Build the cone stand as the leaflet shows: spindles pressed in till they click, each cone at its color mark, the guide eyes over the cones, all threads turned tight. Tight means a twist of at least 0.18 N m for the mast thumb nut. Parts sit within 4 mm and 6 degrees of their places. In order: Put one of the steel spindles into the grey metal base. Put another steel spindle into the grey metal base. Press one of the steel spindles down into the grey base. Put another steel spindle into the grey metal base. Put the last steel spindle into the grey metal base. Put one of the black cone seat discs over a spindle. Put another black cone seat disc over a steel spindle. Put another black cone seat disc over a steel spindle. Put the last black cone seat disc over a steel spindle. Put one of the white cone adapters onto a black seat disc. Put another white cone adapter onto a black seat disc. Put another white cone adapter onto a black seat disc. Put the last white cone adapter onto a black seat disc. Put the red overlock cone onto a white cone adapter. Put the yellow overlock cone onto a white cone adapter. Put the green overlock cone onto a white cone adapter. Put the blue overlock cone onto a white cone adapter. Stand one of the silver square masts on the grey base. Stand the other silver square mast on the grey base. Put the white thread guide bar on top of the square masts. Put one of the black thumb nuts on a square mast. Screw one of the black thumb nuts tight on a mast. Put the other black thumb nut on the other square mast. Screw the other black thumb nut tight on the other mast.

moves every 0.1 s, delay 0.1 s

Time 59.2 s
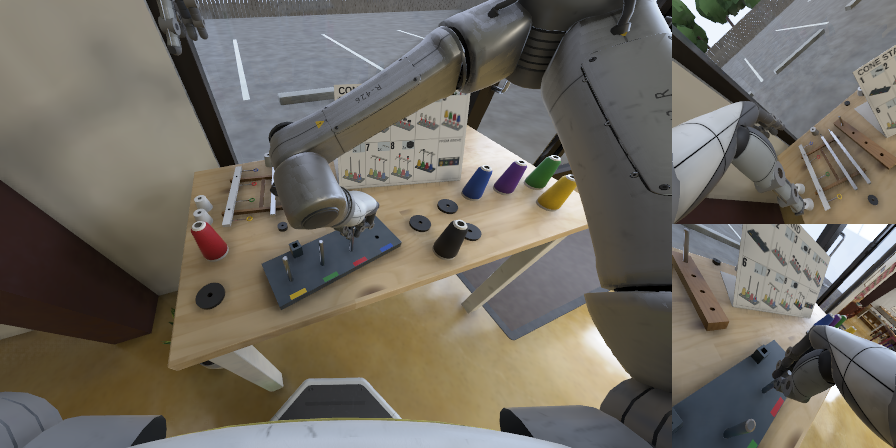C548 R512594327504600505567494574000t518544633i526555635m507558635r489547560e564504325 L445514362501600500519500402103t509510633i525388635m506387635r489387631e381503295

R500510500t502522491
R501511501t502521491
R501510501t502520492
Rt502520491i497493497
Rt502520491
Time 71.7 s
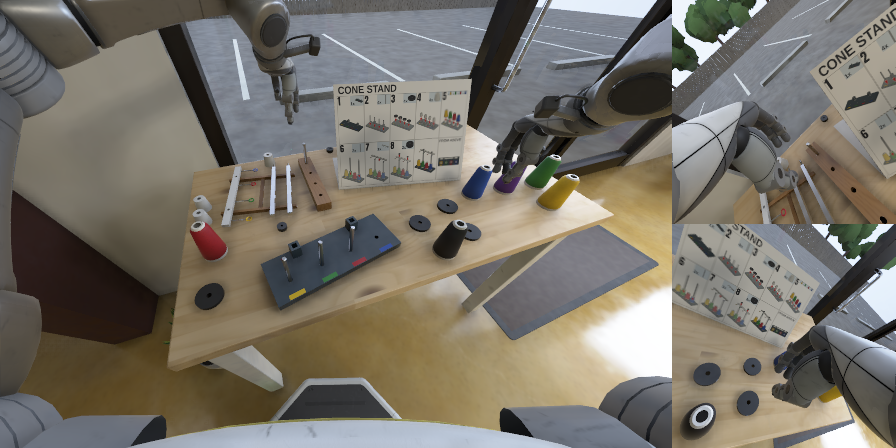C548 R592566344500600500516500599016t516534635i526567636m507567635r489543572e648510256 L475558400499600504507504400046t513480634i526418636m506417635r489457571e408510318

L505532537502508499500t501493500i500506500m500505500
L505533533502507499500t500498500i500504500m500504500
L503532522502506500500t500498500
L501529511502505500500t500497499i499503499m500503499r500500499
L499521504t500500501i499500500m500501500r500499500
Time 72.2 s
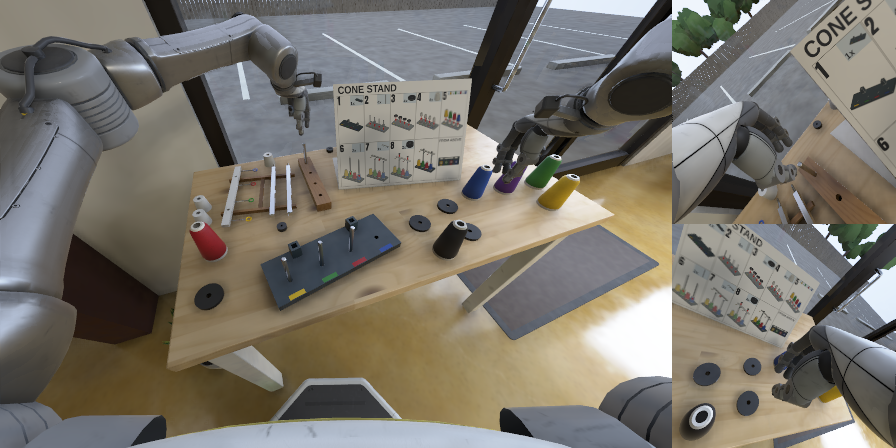C548 R592566344500600500516500599016t516534635i526567636m507567635r489543572e648510255 L478578418500600505493505400027t515472634i526428636m506428635r489457571e417525325

L499513500501501499500t500499500i500501500m500501500
L500507499t500495499i500503499m500503499r500500499
Lt500499500i501499500m500499500r500501500
hold
Lr500500501
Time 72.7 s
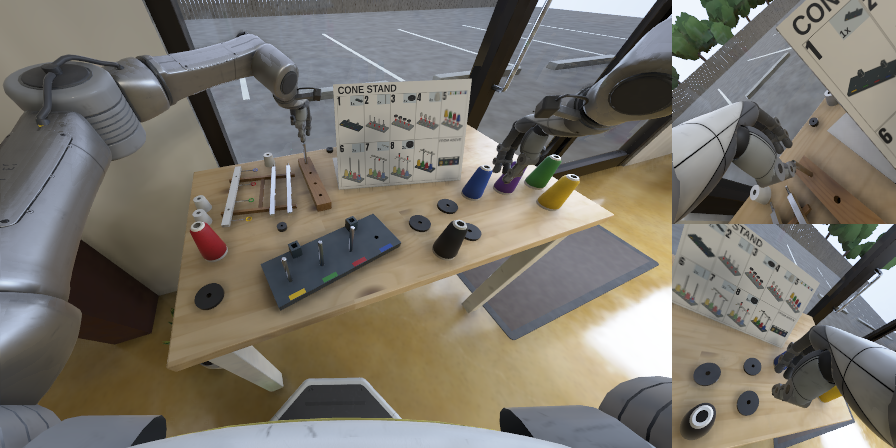C548 R592566344500600500516500599016t516534635i526567636m507567635r489543572e648510255 L478583419501600506491506401021t516468634i525431635m506431635r489457571e417529326

L499500498
L498505498
L498511498
L498515498
L499518498
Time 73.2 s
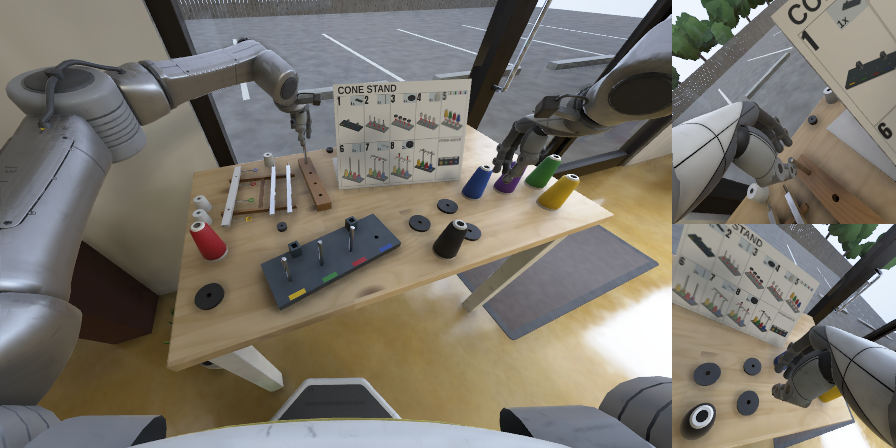C548 R592566344500600500516500599016t516534635i526567636m507567635r489543572e648510256 L478586419501600506491506401026t515470634i526428635m506428635r489457572e416530326

L499515498
L499510498
L499507498
L499505499
hold
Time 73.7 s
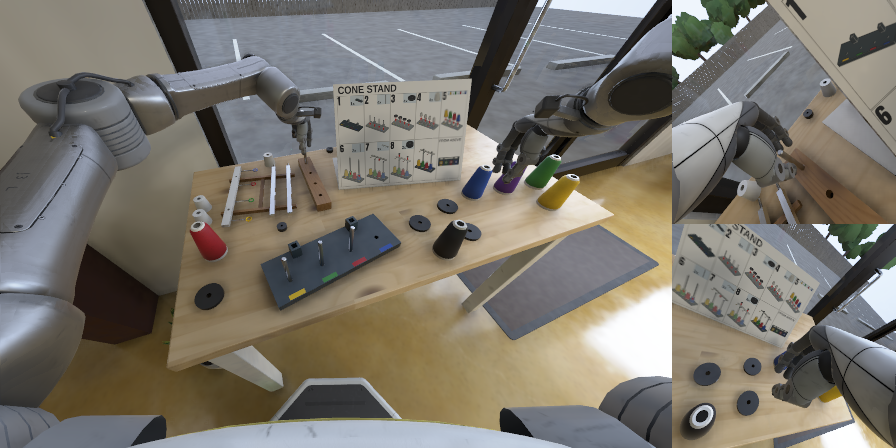C548 R592566344500600500516500599016t516534635i526567636m507567635r489543572e648510256 L478593419501600506491506401026t515470634i526428635m506428635r489457572e416534326

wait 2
Lt501496500i500503500m500503500
Lt501494500i500505500m500505500
hold
Lt501495500i500505500m500505500
Lt501496500i500505500m500505500
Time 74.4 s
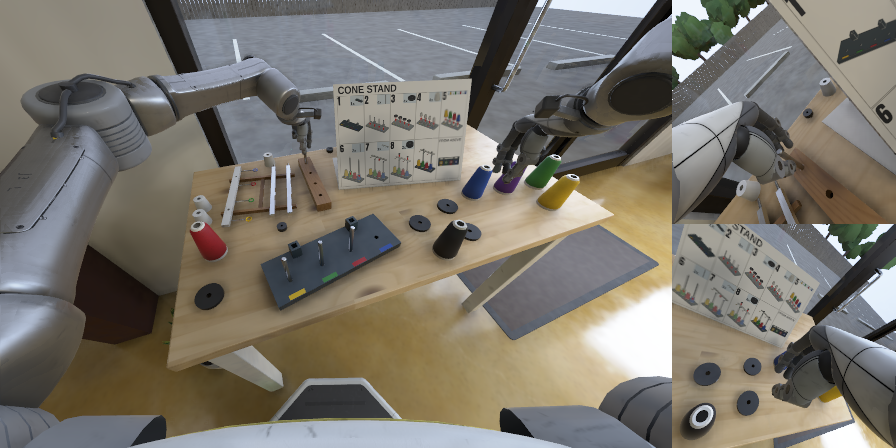C548 R592566344500600500516500599016t516534635i526567636m507567635r489543572e648510256 L478594419501600506491506401016t516465634i526432635m506432635r489457572e416534327

Lt501496500i500505500m500505500
Lt501496500i500505500m500505500
Lt501496500i500505500m500505500
Lt501496500i500506500m500505500
Lt500499500m500501500
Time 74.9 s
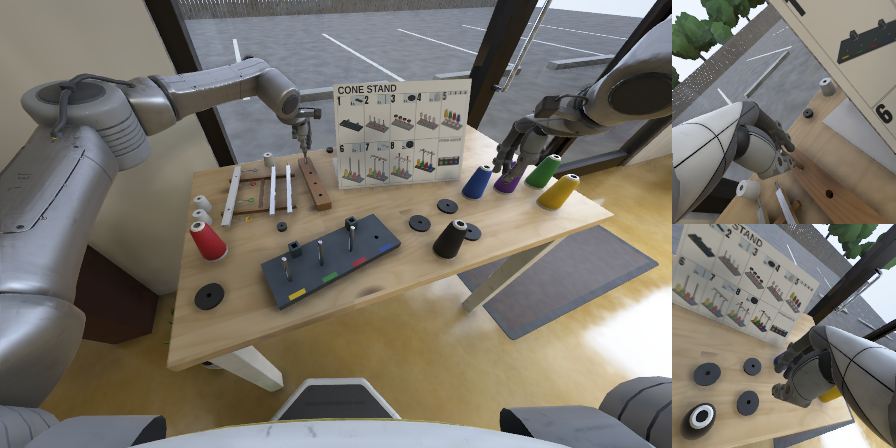C548 R592566344500600500516500599016t516534635i526567636m507567635r489543572e648510256 L478594419501600506491506401004t517460635i526440636m506439636r489457572e416534327

Lt500495498i499502499m500503498r500500499
Lt501490496i498502498m500505497r500500497
Lt501487495i498503498m500507496
Lt501488496r500500497
Lt500493498i500503499m500505497r500500497
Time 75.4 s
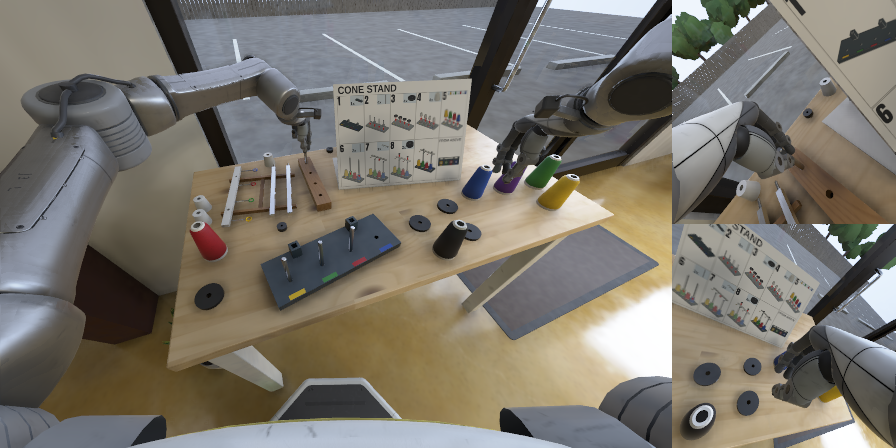C548 R592566344500600500516500599016t516534635i526567636m507567635r489543572e648510256 L478594419501600506491506401000t517457634i525443635m507440636r489457569e416534326

Lt500494498r500500497
Lt500493498r500500497
Lt500493498i499502499r500499497
Lt500493498r500499497
Lt500493498r500499497
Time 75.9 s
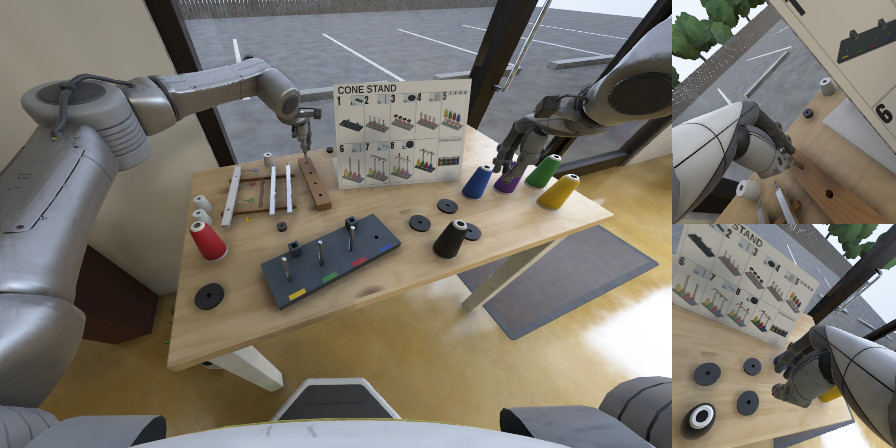C548 R592566344500600500516500599016t516534635i526567636m507567635r489543572e648510256 L478594419501600506491506401000t517458634i525444635m507440635r489456565e416534327

Lt500493498
L499494498t500493498m499506498r500499498
L499486498t500493498
L500477497t500493498r500498499
L501468495500498500500t500493497
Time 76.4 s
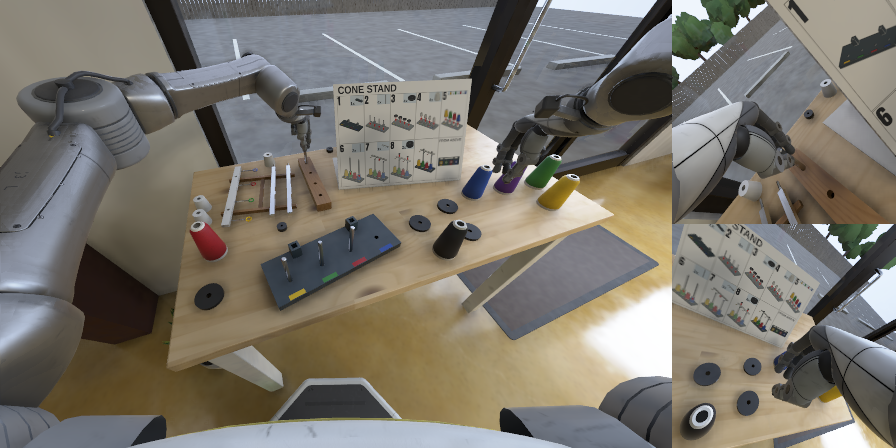C548 R592566344500600500516500599016t516534635i526567636m507567635r489543572e648510255 L478591419501600506491506401000t517458634i525443635m506440636r489455561e416533326

L503466486500495500500t499493497
L507472471500493500500t499491497m500506497
L510481459500492500500t499490497m500507497
L512490452500492500500t499489497i499503499
L513496449499491501500t499489496m500507496
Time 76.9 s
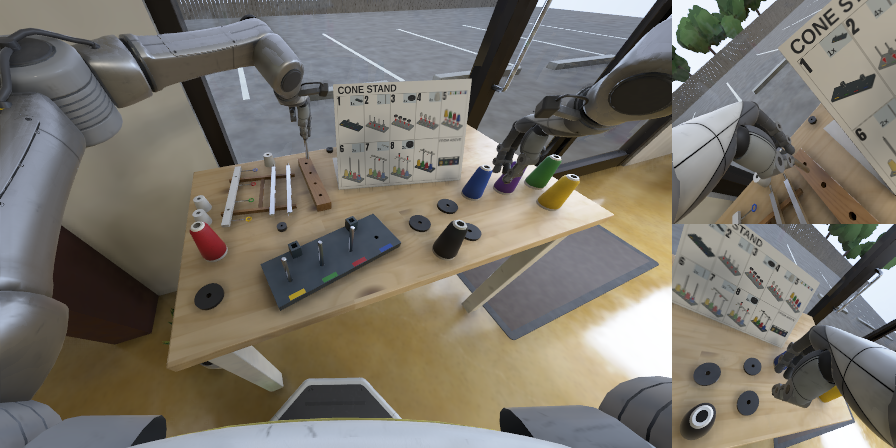C548 R592566344500600500516500599016t516534635i526567636m507567635r489543572e648510256 L481577408501600507500507400000t517457634i525443635m506440636r489453560e413521323

L514499448499491501500t499490496m500508496
L517500449499492500500t499490497
L520500450498492500500t499490497
L523500451498491501500t499490497
L527499453499491501500t499490496i500503499e528486504
